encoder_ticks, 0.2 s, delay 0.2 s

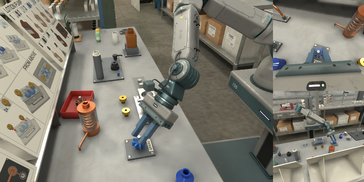R joints 31 62 68 115 -124 40 -97, 639 203 854, 64 30 -71, 43 -90 0, 26. Torso joints 460. Base. Camera 681 594 1296, -8 -81 -57, -99 13 -4
2406,2751,2821,3353,637,2501,949,26,460,0,0,2048

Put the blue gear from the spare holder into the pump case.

2404,2757,2818,3353,628,2502,953,26,460,0,0,2048
